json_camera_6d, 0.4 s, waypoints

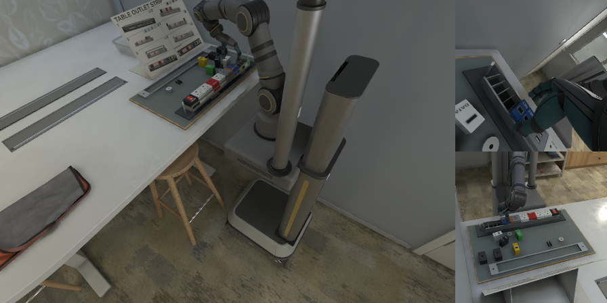R 14 -435 1027, 7 64 77, 91 27 -30, 58, tips 13 4 105, 18 74 105, 3 75 105. Base. Camera 1607, -6 -64 -77
{"arm": {"position": [0.014, -0.435, 1.027], "rotation": [0.399, -0.724, 0.563, 0.914, 0.268, -0.304], "gripper": 0.058, "thumb": [0.013, 0.004, 0.105], "index": [0.018, 0.074, 0.105], "middle": [0.003, 0.075, 0.105]}, "base": [0.000, 0.000, 0.000]}

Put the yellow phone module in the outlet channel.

{"arm": {"position": [-0.025, -0.449, 1.041], "rotation": [-0.303, -0.722, 0.622, 0.951, -0.274, 0.144], "gripper": 0.056, "thumb": [0.013, 0.004, 0.105], "index": [0.018, 0.074, 0.105], "middle": [0.003, 0.073, 0.105]}, "base": [0.000, -0.001, 0.000]}
